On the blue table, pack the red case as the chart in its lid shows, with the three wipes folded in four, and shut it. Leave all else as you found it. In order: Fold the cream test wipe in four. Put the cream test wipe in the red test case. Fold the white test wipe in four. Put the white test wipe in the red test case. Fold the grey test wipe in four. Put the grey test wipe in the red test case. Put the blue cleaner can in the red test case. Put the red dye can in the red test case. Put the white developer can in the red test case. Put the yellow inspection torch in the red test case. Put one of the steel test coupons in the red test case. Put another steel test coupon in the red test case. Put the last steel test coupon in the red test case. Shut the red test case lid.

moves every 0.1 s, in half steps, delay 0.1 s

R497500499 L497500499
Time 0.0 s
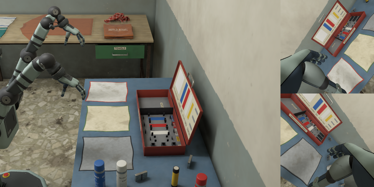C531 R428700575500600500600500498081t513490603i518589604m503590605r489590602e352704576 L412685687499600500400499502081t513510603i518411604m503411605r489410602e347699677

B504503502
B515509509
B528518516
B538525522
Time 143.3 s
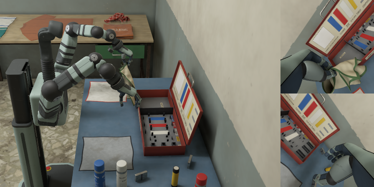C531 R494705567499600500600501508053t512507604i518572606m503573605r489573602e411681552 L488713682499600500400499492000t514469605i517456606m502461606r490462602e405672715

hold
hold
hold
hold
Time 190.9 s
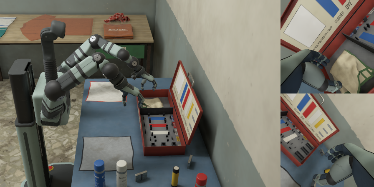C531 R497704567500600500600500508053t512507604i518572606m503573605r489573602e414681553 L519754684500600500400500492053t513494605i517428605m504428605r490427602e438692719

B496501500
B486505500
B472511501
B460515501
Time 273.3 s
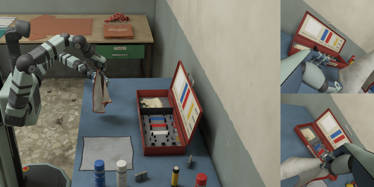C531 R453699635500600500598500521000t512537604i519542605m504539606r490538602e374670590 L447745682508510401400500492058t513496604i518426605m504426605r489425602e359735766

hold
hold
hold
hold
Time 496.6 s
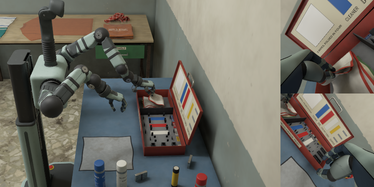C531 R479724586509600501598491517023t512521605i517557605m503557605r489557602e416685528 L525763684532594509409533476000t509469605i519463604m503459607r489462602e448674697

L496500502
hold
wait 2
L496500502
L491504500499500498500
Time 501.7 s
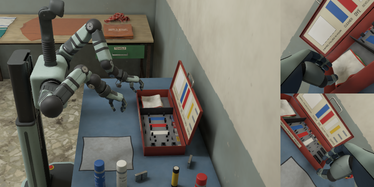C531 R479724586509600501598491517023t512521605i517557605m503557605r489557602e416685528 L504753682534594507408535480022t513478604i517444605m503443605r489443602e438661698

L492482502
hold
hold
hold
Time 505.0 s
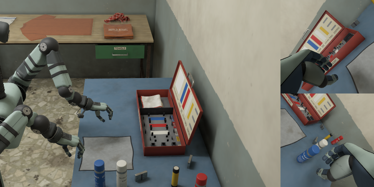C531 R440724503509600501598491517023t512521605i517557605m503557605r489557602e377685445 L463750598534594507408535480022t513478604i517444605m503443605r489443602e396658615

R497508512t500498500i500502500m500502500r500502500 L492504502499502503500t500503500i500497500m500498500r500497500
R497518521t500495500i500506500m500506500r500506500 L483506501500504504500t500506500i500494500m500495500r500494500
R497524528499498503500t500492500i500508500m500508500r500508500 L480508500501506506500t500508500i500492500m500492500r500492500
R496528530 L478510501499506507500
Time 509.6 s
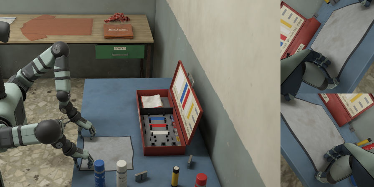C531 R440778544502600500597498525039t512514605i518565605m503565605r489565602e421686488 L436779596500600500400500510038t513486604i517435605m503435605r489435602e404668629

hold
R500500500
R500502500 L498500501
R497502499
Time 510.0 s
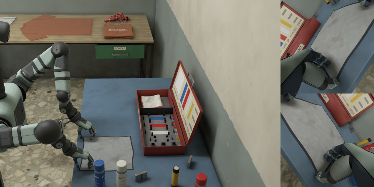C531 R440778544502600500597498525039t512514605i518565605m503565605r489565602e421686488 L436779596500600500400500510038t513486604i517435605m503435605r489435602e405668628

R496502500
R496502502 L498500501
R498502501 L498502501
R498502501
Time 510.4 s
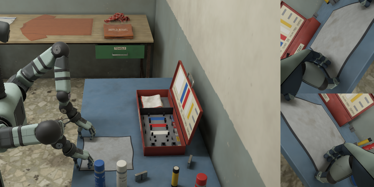C531 R440779544502600500597498525039t512514605i518565605m503565605r489565602e422686488 L436779596500600500400500510038t513486604i517435605m503435605r489435602e405669629

R497502499
R497502499
R498502501 L497500499
R498502501
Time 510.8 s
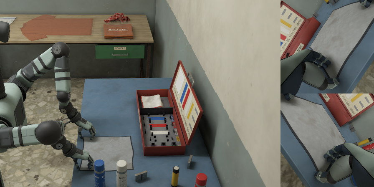C531 R440779544502600500597498525039t512514604i518565605m503565605r489565602e422687488 L436779596500600500400500510038t513486604i517435605m503435605r489435602e405669629

Rt501500500
L500500500
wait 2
Rt501501500
L497500499
Rm501500501 L497502499
L498502501
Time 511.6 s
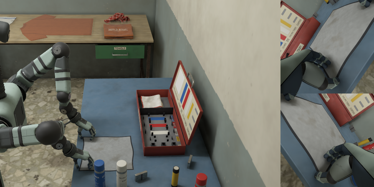C531 R440779544502600500597498525039t512513604i517565605m503565605r489565602e422687488 L436780596500600500400500510038t513486604i517435605m503435605r489435602e405669628

L498502501
Rt501501500 Lm501500500
Lt499501500
Rm500501500
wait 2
R496500502
Rm499501501
R498500501
Lm500500501
hold
Rt499500500
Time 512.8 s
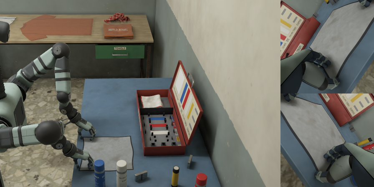C531 R440779544502600500597498525038t513514604i517565605m503565606r489565602e422687488 L436780596500600500400500510039t513486604i517435605m504435605r489435602e405669628

R497502499m500501500 L498504501500500504500
Lm499500500
L496502502500500504500
R498502501t500499500
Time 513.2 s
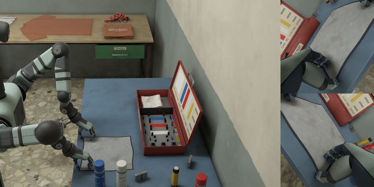C531 R440779544502600500597498525038t513514604i517565605m503565605r489565602e422687488 L436780596499600500400499510039t512487604i517435605m503436605r489435602e405669629

Lm500499501
L497502499
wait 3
Rt500503500i500496500m500497500r500497500 Lt500496500i500503500m500503500r500504500
Rt500505500i500495500m500495500r500495500 Lt500495500i500505500m500505500r500505500
Ri500495500 Lr500505500
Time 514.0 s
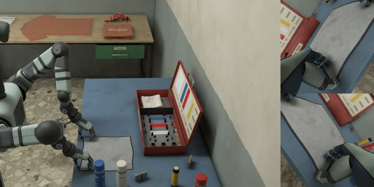C531 R440779544502600500597498525037t512514604i517563605m503564605r489564602e422687488 L436780596498600500400498510036t512485604i517436605m503436605r489436602e405669629

Ri500495500m500495500r500495500 Lt500496500i500504500m500505500r500506500
Rt500504500i500495500m500495500r500496500 Lt500496500i500504500m500505500r500506500
Rt500504500i500494500m500495500r500496500 Lt500496500i500504500r500506500
Rt500505500i500494500m500495500r500496500 Lt500496500i500504500m500504500r500506500
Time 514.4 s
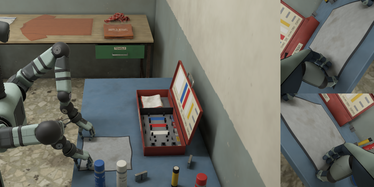C531 R440779544502600500597498525028t512517605i518558606m503558605r489558602e422687488 L436780596498600500401498510026t512480604i517442605m503442605r489443602e405669629

Rt500505500i500494500m500495500r500496500 Lt500496500i500504500m500504500r500506500
R499500498t500505500i500494500m500495500r500496500 Lt500495500i500504500m500504500r500506500
Rt500506500i500493500m500495500r500496500 Li500505500m500505500r500506500
R497502499t500506500i500493500m500495500r500496500 Lt500495500i500505500m500505500r500506500
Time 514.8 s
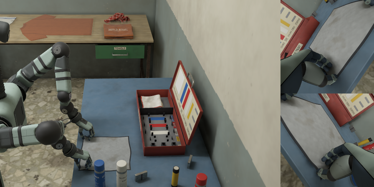C531 R440779544502600500597498525018t512522605i518552606m503552605r489554602e422687488 L436780596498600500401498510018t513476605i518445605m503446605r489451603e405669629

Rt500506500i500493499m500495500r500496500 Lt500495500i500505500m500505500r500506500
Rt500506500i500492499m500495500r500496500 Lt500494500i500506500m500505500r500506499
Rt500506500i500493499m500495500r500496500 L496502502t500494500i500507500m500505500r500506499
Rt500506500i500494499m500495500r500495500 Lt500494499i500508499m500505500r500505500
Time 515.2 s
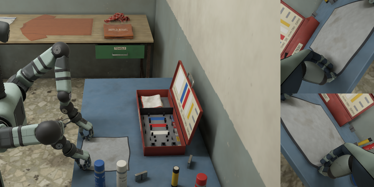C531 R440779544502600500597498525005t512528605i518544606m503547605r489549602e422687488 L436780596498600500401498510009t513472605i518448606m503452605r489458602e405669629

Rt500507500i500495499m500495500r500495500 L499502503t499493499i500509499m500505500
Rt500509499m500494500r500495500 Lt499493500i500508499m500505500
Rt500505499m500494500r500495500 Li500508498m500505500
R497502499t501511497i499496499m500497499r500494500 Lt500492499i499509497m500505500
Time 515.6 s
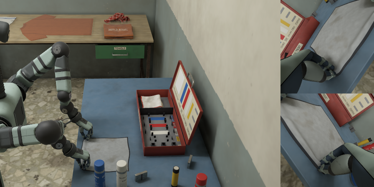C531 R440779544502600500597498525001t513529606i519541605m503544607r489543602e422687488 L436780596498600500401498510000t513468606i518455606m503458605r489462603e405669629

R497502499t501521492i498491496m501495496 Lt500491498m500502499
Rt502530488i497486494m501493495 Lt501482494i499508497m501504498
Rt503531486i498485493m501491495 Lt503473489i498513494m501506496
Lt504472487i497514493m501507496
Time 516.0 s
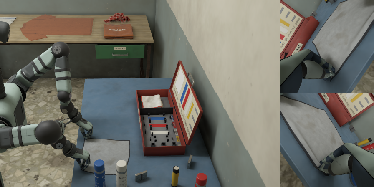C531 R440779544502600500597498525000t513531606i518539604m503543606r489538602e422687488 L436780596498600500401498510000t511464605i519460605m504461605r489462603e405669629

Li497514493
hold
L497500499
hold
L497502499
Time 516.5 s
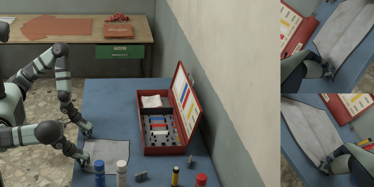C531 R440779544502600500597498525000t513532606i517540605m503543606r489538602e422687488 L436780596498600500401498510000t512460604i518461605m505461605r489462603e405669629

hold
hold
hold
hold
hold
R498502501
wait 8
L498492501t503482491i498511495m500504497r500498500
L498484501t502499498i500497500m499492500r499490501
L499482498t501517501i501481502m499477503r499480501
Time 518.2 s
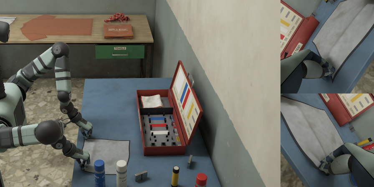C531 R440779544502600500597498525000t513532606i517540605m503543606r489538602e422687488 L436780596498600500401498510000t512460604i518460605m505461605r489461602e405669629

L497486499t501527501i501477501m500478501r500477500
L498490501i500480499m499479501r501481500
Lt500516500i499487499r501490499
Li499494499r501495499
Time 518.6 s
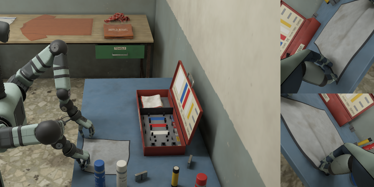C531 R440779544502600500597498525000t513532606i517540605m503543606r489538602e422687488 L436777596498600500401498510028t512480605i519440606m504439606r489439603e403666630

hold
hold
Lt500501500
hold
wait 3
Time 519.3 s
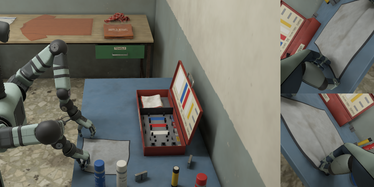C531 R440779544502600500597498525000t513532606i517540605m503543606r489538602e422687488 L436776596498600500401498510040t512487605i518434605m503434606r490434602e402666630

hold
L499500489501500497500
L502502479
L502504481499500498500
L499506489499500498500
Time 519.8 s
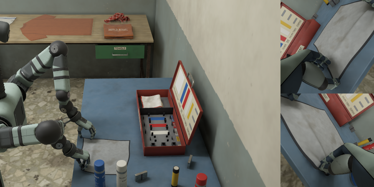C531 R440779544502600500597498525000t513532606i517540605m503543606r489538602e422687488 L436777594499600501400499510040t512487605i518434605m503434606r490434602e403666626

L498512496
L499516498
hold
L498502501
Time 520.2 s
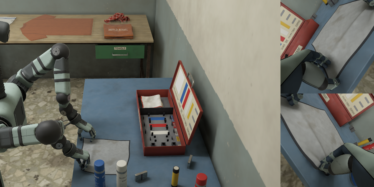C531 R440779544502600500597498525000t513532606i517540605m503543606r489538602e422687488 L436780593499600500400499510040t512487605i518434605m503434606r490434602e406669624

hold
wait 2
L498502501m501500499
hold
hold
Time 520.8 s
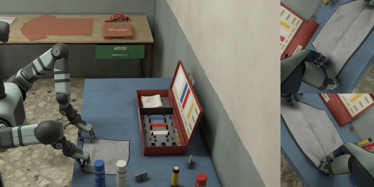C531 R440779544502600500597498525000t513532606i517540605m503543606r489538602e422687488 L436780593500600500400500510040t512487605i518434605m503434605r490434602e406669624

hold
L499502498
hold
Lm499500501
Lt501500500
hold
L498504501
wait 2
L496502502t500496500i500503500m500503500r500503500
Lt500495500i500505500m500505500r500505500
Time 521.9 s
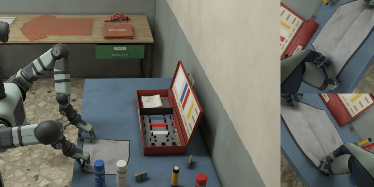C531 R440779544502600500597498525000t513532606i517540605m503543606r489538602e422687488 L436780593500600500400500510040t513488605i518435605m503435605r490434602e406669624

Lt500495500r500505500
Lt500495500i500505500m500505500r500505500
Lt500495500i500504500m500504500r500505500
Lt500495500i500504500m500504500r500505500
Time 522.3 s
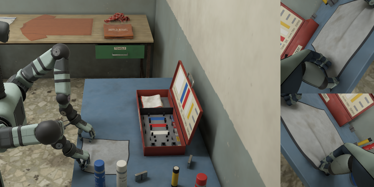C531 R440779544502600500597498525000t513532606i517540605m503543606r489538602e422687488 L436780593500600500400499510032t513484605i518440605m503440605r490440602e406669624

Lt500494499i500505500m500504500r500505500
Lt500494499m500504500r500505500
L500502500t500494499i500505500m500504500r500505500
Lt500496500i500505500m500504500r500505500
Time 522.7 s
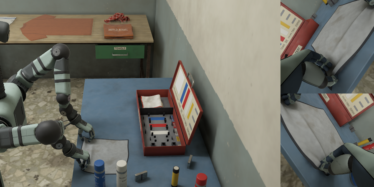C531 R440779544502600500597498525000t513532606i517540605m503543606r489538602e422687488 L436780593500600500400500510022t513479604i518445605m503445605r490446602e406669624

Lt500497500i500505500m500504500r500505500
Lt500497500i500505500m500505500r500505500
Lt500496500i500505500m500505500r500505500
Li500505500m500505500r500505500
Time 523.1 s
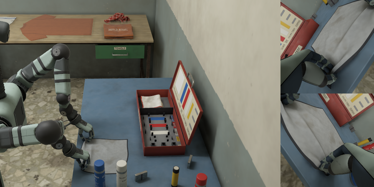C531 R440779544502600500597498525000t513532606i517540605m503543606r489538602e422687488 L436780593500600500400500510013t513475604i518450605m503450605r490452602e406669624

Lt500496500i500505500m500505500r500505500
Lt500496500i500506500m500505500r500505500
Lt500496500i500506499m500505500r500505500
Lt500496500i500507498m500505500r500505500
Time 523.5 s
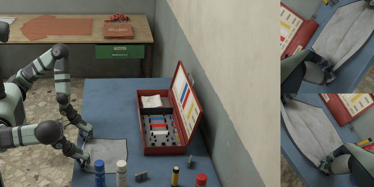C531 R440779544502600500597498525000t513532606i517540605m503543606r489538602e422687488 L436780593500600500400500510003t513471604i518455606m503456605r490458602e406669624

Lt500495500i500506498m500505500
Lt500495499i500503499m500501499
Lt501485495i499508497m501504498
Lt502476490i498514494m501506496
L498502501t503474488i498515493m501508496
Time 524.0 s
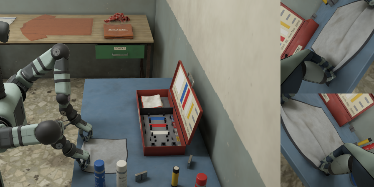C531 R440779544502600500597498525000t513532606i517540605m503543606r489538602e422687488 L436780593500600500400499510000t513471605i518458605m503459605r489461603e406669624

Li498515493
hold
Lt503475489
L498500501
hold
L500502500
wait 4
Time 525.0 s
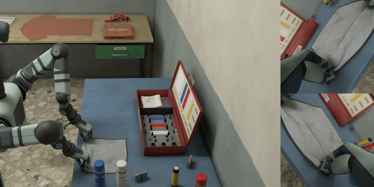C531 R440779544502600500597498525000t513532606i517540605m503543606r489538602e422687488 L436780593499600500400499510000t513470605i518458605m503460605r489461603e406669624

hold
hold
L498502501
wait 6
R500494500 L500496500
R500486500 L501488502
R498482501501502502500 L501480502499500498500
R499478503 L500476500
R501474502498500501500 L500476500
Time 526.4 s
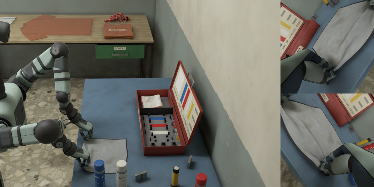C531 R441777543501600500597499525000t513532605i517540605m503543606r489538602e421685488 L437778593500600500400500510000t513470605i518458605m503460605r489461603e404667625

R501474502 L502474499
R503474501 L503474501
R504472500 L503474501
R504472500 L504472500
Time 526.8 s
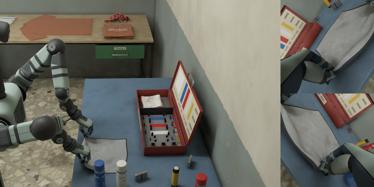C531 R441771544500600500597500525000t513532605i517540605m503543606r489538602e418681487 L437772593500600500400500510000t513470605i518458605m503460605r489461603e400663626

R505472502 L504472500
R505474502 L507472501
R507474501 L507474501
R507476501 L505478502
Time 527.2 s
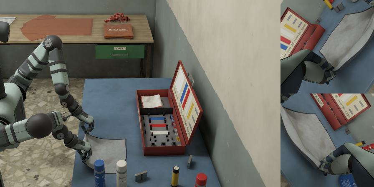C531 R443765544501600500597500525000t513532605i517540605m503543606r489538602e415677485 L439766593500600500400500510000t513470605i518458605m503460605r489461603e396659628

R507478501 L507478501
R504482500 L506480499
R504484500 L503484501
R503490501 L501490502
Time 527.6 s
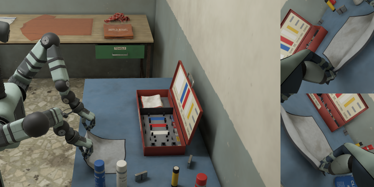C531 R445761544500600499597500525000t513532605i517540605m503543606r489538602e413675484 L441762593500600500400500510000t513470605i518458605m503460605r489461603e393657630

hold
hold
hold
hold
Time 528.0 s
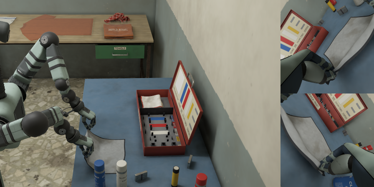C531 R445760544500600500597500525000t513532605i517540605m503543606r489538602e413674484 L441761593500600500400500510000t513470605i518458605m503460605r489461603e392657630

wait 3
R503490501 L503490501
R507480501 L509480500
R510474502e496500486 L511474499
R512470501e494500487 L511470499
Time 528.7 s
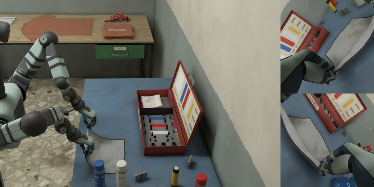C531 R446757544500600499597500525000t513532605i517540605m503543606r489538602e412673483 L443758593500600500400500510000t513470605i518458605m503460605r489461603e391656631

R512468501501500502500e490492492 L512468501
R512466501 L512466501
R512464503 L512464501
R512462501 L512462501
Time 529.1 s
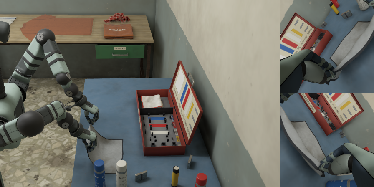C531 R449750544499600500597501525000t513532605i517540605m503543606r489538602e410672481 L446751593500600500400500510000t513470605i518458605m503460605r489461603e387654633

R510460502 L510460502
R507460501 L507460501
R504460500 L504458500
R504456500 L504456500
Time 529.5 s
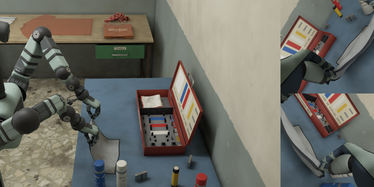C531 R452741545499600500597501525000t513532605i517540605m503543606r489538602e407669480 L448742594500600500400500510000t513470605i518458605m503460605r489461603e383651634

R503456501 L503458501
R503458501500498500500 L501458502
R501460502 L500458500
R501460502 L500460500
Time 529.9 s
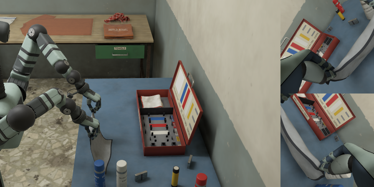C531 R453732545499600500597501525000t513532605i517540605m503543606r489538602e403665480 L449733594500600500400500510000t513470605i518458605m503460605r489461603e378649635

R500462500 L500462500e490498507
R500464500 L500464500e496502515
R500466500 L501466502e501506517
R500466500 L498468501e504506518
